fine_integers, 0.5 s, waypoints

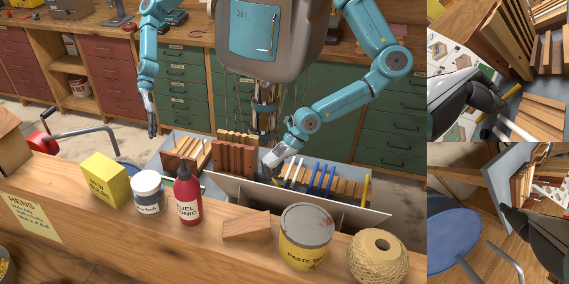R 473 -320 73, 73 -33 -60, 17 94 -31, 28, tips 55 104 74, 27 143 97, 4 150 106. L 413 260 44, 0 1 -100, -91 40 0, 0, tips 16 -36 124, 17 -56 125, 6 -44 67. Base. Camera 1099 591 835, -59 -49 -64, -59 80 -6
47303,-32017,7316,323,22549,-4506,2767,5524,10381,7411,2672,14301,9710,429,14994,10642,41343,26042,4445,-17130,26301,70,0,1560,-3612,12369,1654,-5620,12537,644,-4386,6665,0,0,0

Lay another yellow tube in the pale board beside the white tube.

47302,-32011,7311,323,22551,-4506,2770,5525,10384,7401,2676,14298,9715,429,15313,10222,41444,26006,5469,-17133,26307,72,25,1646,-4631,12056,1784,-4544,12159,650,-4495,6285,-8,3,-1
